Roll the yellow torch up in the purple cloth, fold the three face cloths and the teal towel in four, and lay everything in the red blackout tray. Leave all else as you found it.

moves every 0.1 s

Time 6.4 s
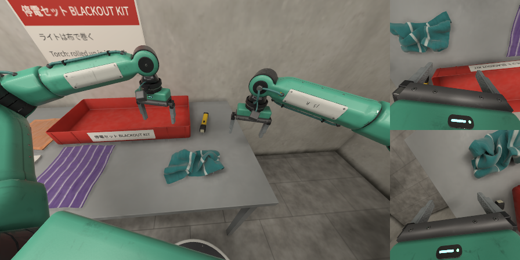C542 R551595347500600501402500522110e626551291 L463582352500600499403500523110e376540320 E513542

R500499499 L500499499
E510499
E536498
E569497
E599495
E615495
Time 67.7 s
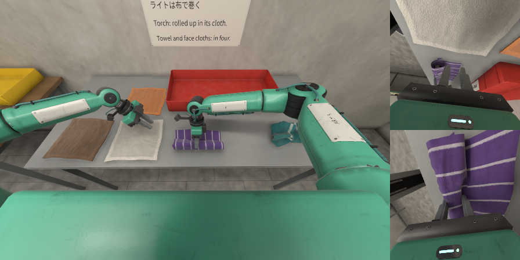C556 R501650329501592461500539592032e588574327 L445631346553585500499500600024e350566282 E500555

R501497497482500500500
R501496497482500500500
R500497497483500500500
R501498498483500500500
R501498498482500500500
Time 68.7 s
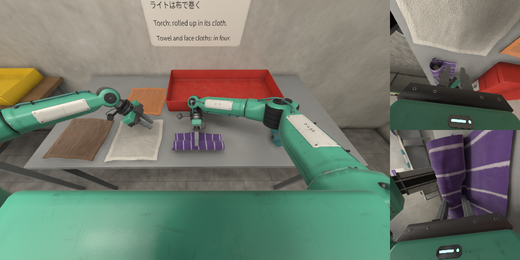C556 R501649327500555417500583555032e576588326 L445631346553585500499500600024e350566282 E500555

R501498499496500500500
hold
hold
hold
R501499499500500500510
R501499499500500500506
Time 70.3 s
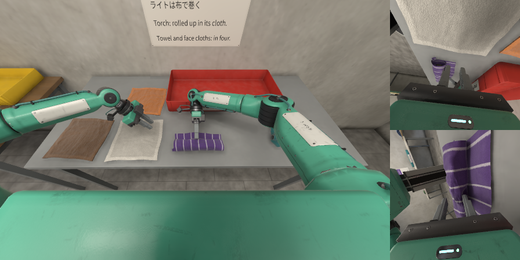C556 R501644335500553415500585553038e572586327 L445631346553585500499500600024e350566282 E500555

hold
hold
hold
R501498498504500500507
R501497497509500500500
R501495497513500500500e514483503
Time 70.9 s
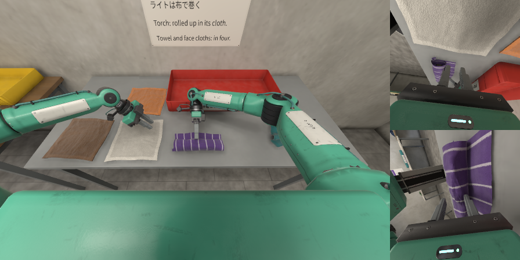C556 R501643335501560420500580560045e574585327 L445631346553585500499500600024e350566282 E500555

R501494496516500500500
R501494497518500500500
R501495496518500501500
R501496496518500501500
R501497496518500500500
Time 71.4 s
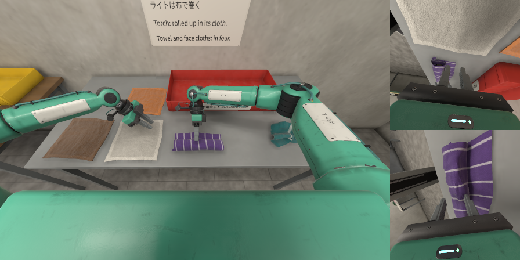C556 R501641333500582443499557582045e583575328 L445631346553585500499500600024e350566282 E500555

R501499496517500500500
R501500495517500500500
R501500495518500501500
R501501495518500501500
R501501495518500500500
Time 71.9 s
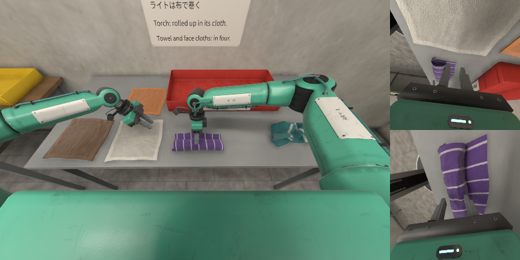C556 R501642331500596472499528596045e589568328 L445631346553585500499500600024e350566282 E500555

R501501496518500500500
R501501496516500500500
R501500496514500500500
R501500497511500500500
R501500498508500501500e498492501
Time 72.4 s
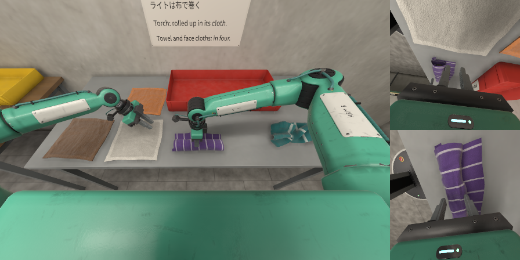C556 R501642330500600497499503600045e591563328 L445631346553585500499500600024e350566282 E500555

R501499498505500501500
R501499498502500500500
R501499499
hold
hold
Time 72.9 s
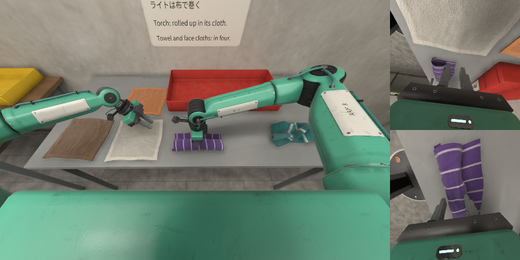C556 R501642330500600500500500600045e590561329 L445631346553585500499500600024e350566282 E500555

R501502499
R501505499
R501509499
R501510499
R501511499
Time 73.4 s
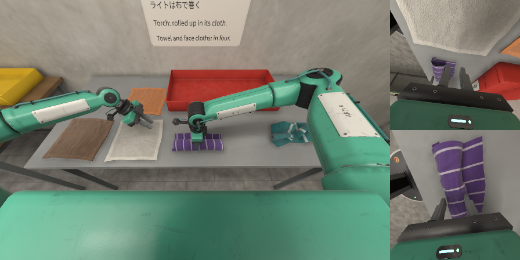C556 R501646330500600500500500600045e590563329 L445631346553585500499500600024e350566282 E500555

R501511499
R501510499
R501509499
R501507499
R501505499
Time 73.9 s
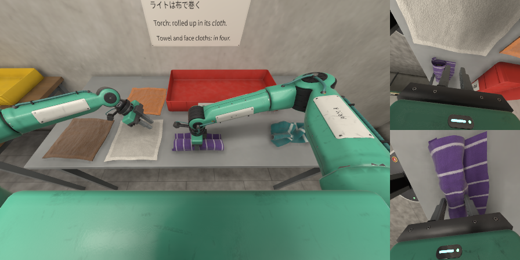C556 R501651330500600500500500600045e589566328 L445631346553585500499500600024e350566282 E500555

hold
hold
hold
R501499499500500500495
hold
R501499499500500500495
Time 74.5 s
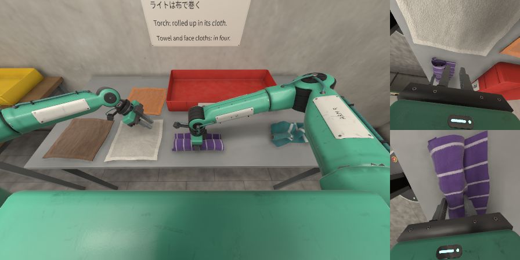C556 R501651330500600500500500600040e589566328 L445631346553585500499500600024e350566282 E500555

hold
R500499499500500500495
hold
R501500499500500500495
hold
R501499499500500500495
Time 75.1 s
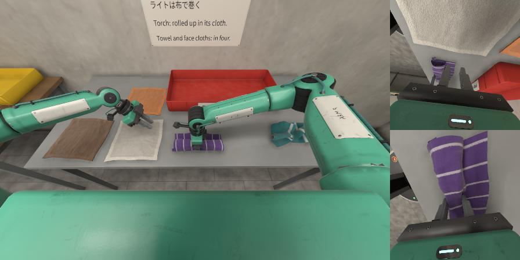C556 R501651330500600500500500600032e589566328 L445631346553585500499500600024e350566282 E500555

hold
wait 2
R501499499496500500500
R501499498492500500500
R501498498487500500500
R501498498484500500500
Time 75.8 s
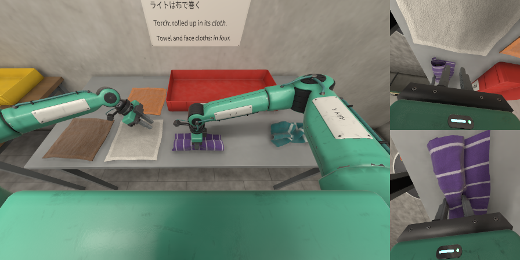C556 R501651329501599489499511599032e589568328 L445631346553585500499500600024e350566282 E500555

R501497498483500500500
R500497497482500500500
R500496497482500500500
R500496497482500500500
R501497497483500500500
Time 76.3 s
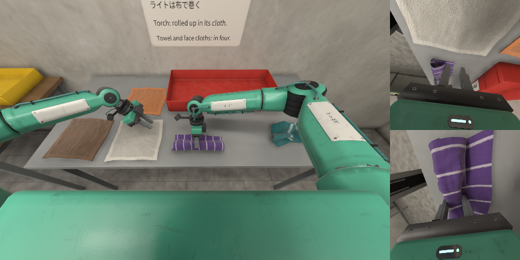C556 R501650329501592461500539592032e587573328 L445631346553585500499500600024e350566282 E500555

R501497497482500500500
R501497498482500500500
R501498498482500500500
R501498498483500500500
R501498497483500500500
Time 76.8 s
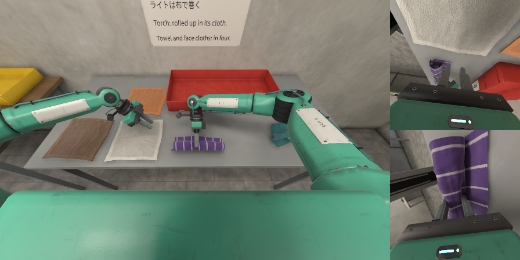C556 R501649328501572431500569572032e581581327 L445631346553585500499500600024e350566282 E500555

R500497497484500500500
R501498498486500500500
R501498499489500500500
R501499499492500500500
R501498499496500500500
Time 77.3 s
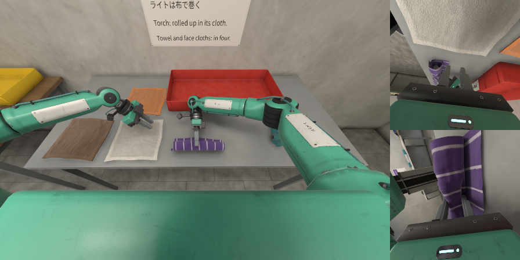C556 R501649327500554416500584554032e575588326 L445631346553585500499500600024e350566282 E500555

hold
hold
hold
R501500499500500500510
R501500499500500500506
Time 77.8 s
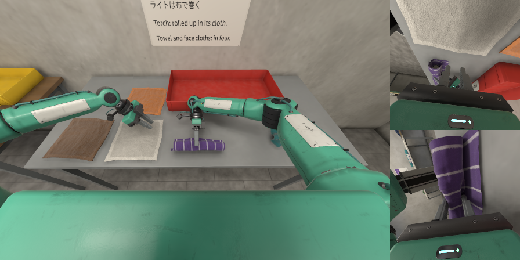C556 R501649327500553415500585553042e575588326 L445631346553585500499500600024e350566282 E500555

hold
hold
R501497501
R501494506
R500492511
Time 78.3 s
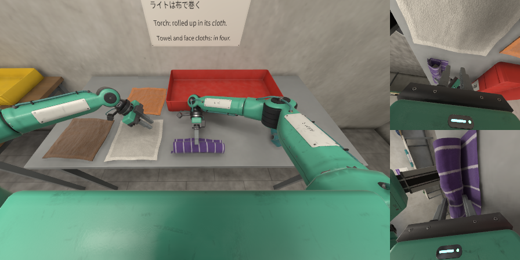C556 R501648328501553415500585553038e575588326 L445631346553585500499500600024e350566282 E500555

R500491512
R501491512
R501491512
R501493509
hold
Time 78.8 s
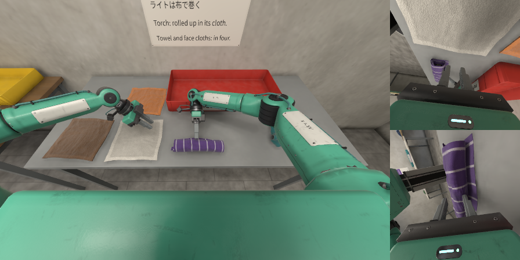C556 R501644335501553415500585553038e571585328 L445631346553585500499500600024e350566282 E500555

R501499500
hold
hold
R501498498504500500508
R501497497508500500500
R501495496513500500500
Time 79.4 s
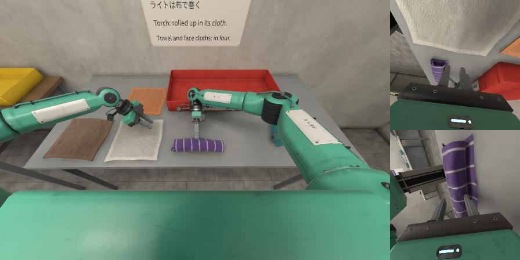C556 R501643335501559420500580559046e574583328 L445631346553585500499500600024e350566282 E500555

R501494496516500500500e517480503
R501494496518500501500
R501494497518500501500
R501496496518500500500
R501497496518500500500
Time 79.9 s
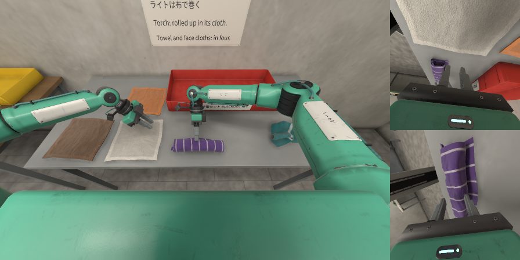C556 R501641333501582443500557582046e583573329 L445631346553585500499500600024e350566282 E500555

R501499495518500500500
R501500496517500501500
R501501495517500501500
R501501495518500500500
R501501495518500500500
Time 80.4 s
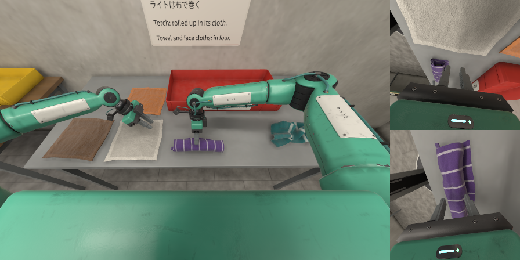C556 R501641331500595469499531595046e589566329 L445631346553585500499500600024e350566282 E500555

R501501496518500500500
R501501496516500500500
R501500496514500500500e500488501
R501499497511500501500
R501500497508500501500
